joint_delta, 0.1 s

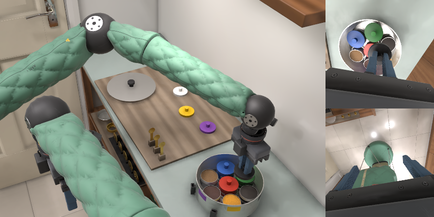R joints 130 45 -87 144 -48 86 -82, 348 -101 261, 0 0 -100, 0 -100 0, 110. L joints 114 6 -113 75 119 -78 61, 845 -154 130, 0 0 -100, 0 -100 0, 14. Torso joints 467. Base. Camera 283 -725 975, 35 69 -63, 89 -45 1

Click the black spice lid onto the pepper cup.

R501499501499501500500500 L488472499468499504499486 T499 B500500500
